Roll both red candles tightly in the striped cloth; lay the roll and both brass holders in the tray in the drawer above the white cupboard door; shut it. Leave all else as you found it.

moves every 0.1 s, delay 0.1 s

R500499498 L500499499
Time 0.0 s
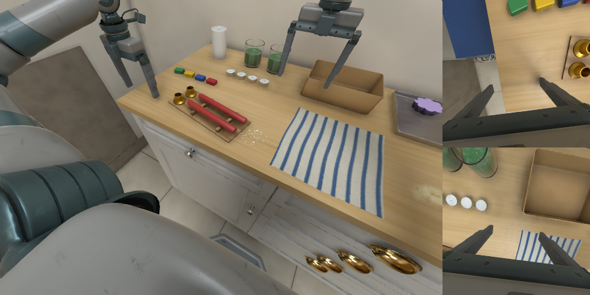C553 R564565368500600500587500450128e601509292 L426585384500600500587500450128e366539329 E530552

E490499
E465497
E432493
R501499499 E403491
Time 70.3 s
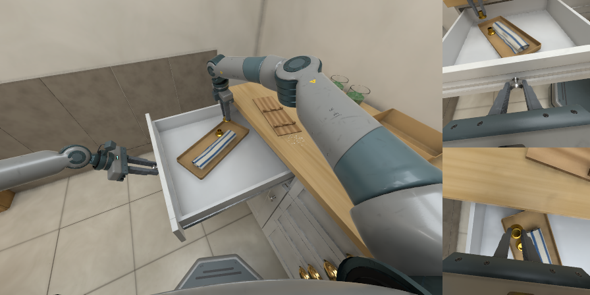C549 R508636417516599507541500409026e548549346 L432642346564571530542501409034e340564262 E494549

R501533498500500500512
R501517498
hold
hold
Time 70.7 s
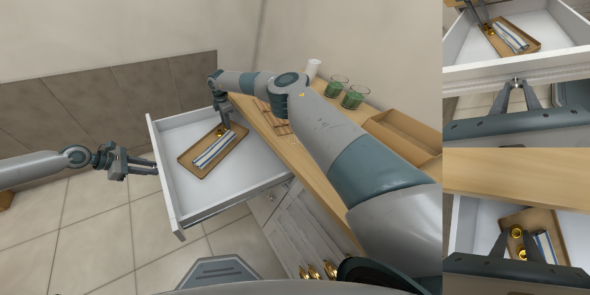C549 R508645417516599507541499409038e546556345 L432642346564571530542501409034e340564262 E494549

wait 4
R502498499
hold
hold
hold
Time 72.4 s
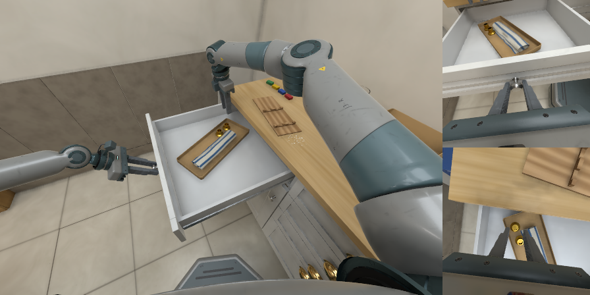C549 R509613416516598507541500409038e553534345 L432642346564571530542501409034e340564263 E494549

R525449469500500501500 L528499511
R532459461499500502500 L539499516
R537472454498500503500 L550499521e522506546
R540481450498500503500 L557499524e527508551
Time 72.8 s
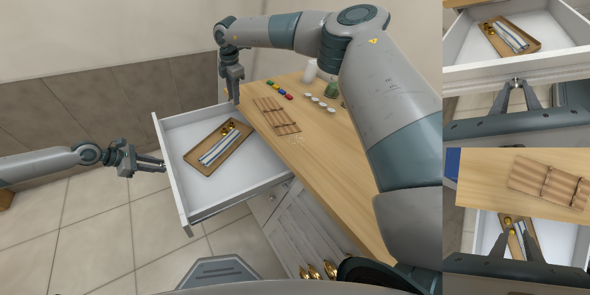C549 R518597404514599507542501409038e572520342 L442642351564571530542501409034e345566273 E494549

R541488448498500503500 L561499526e531507554
R541490447497500503500e561485479 L561499526e535509553
R541491447497500503500e559487477 L561499526e537510552
R541491447497501503500 L560499525e540511548
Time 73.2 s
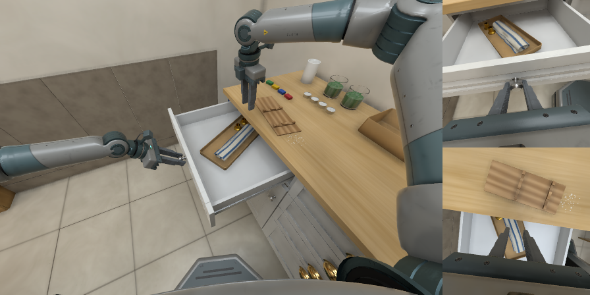C549 R532593387511599506542501409038e594514335 L462642360564571530542500409034e355568291 E494549

R541492446497501503500 L560499525e542510546
R542492446497501503500 L560499525
R542491446497500503500 L560499525
R541491447498500503500 L560499525
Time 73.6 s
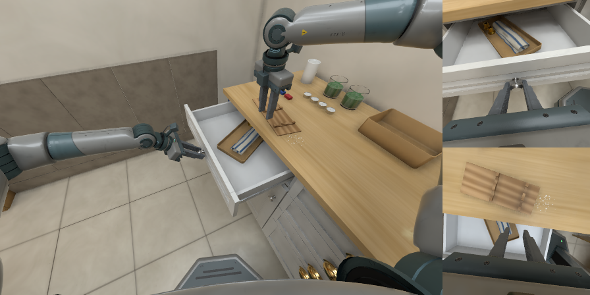C549 R546590368507600504541501409038e615512324 L483642369564571530542500409034e370571306 E494549

R541491447498500503500 L559499525
R541491447498500503500e549505460 L559499525e552507534
R541491447497500502500e547507457 L559499525e554504531
R540491447497500502500e545510455 L559499525e557504529
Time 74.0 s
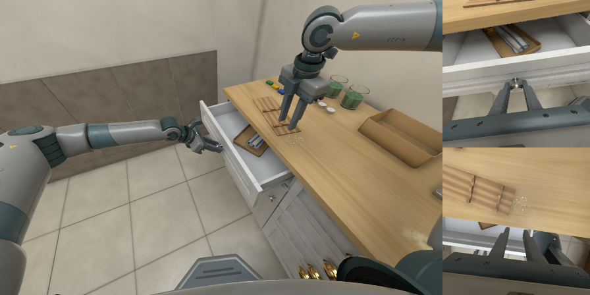C549 R559587350503600503541501409038e633514309 L503642379564571529542500409034e388574318 E494549

R540492446497500503500e544515453 L558499525e557505526
R538492449 L557499524e558505523
R527494464498500502500 L554499523e556505519
R514497481 L549499520e552504515
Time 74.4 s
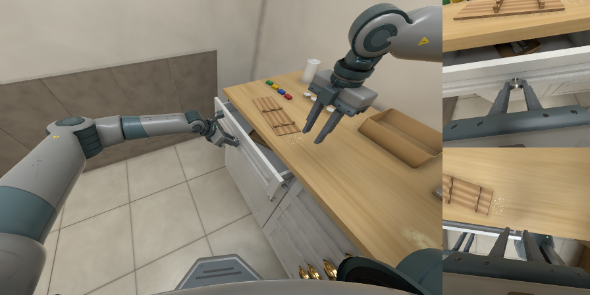C549 R572584333500600501542501409038e647519293 L523642388564571529542500409034e407575327 E494549

L538499515e541504510
L527499510e530503506
L518499506e522503504
L514499504e518503503
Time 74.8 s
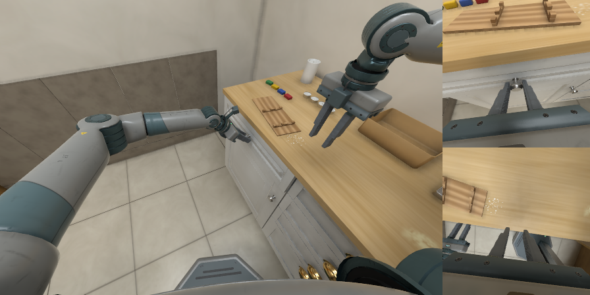C549 R573584332500600500542500409038e648519291 L534642392564571529541500409034e420576329 E494549

L508499502e510502501
hold
hold
hold
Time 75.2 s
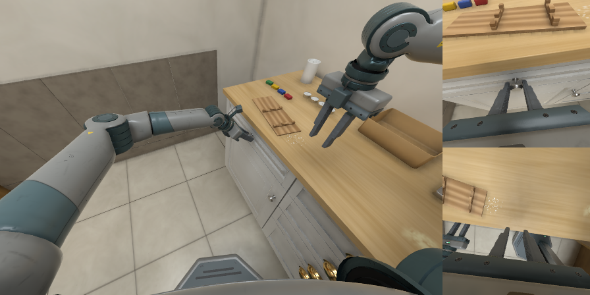C549 R573584332500600500542500409038e648519292 L536642394564571529541500409034e422576330 E494549

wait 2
R499499499
R498499499
hold
R498500499
hold
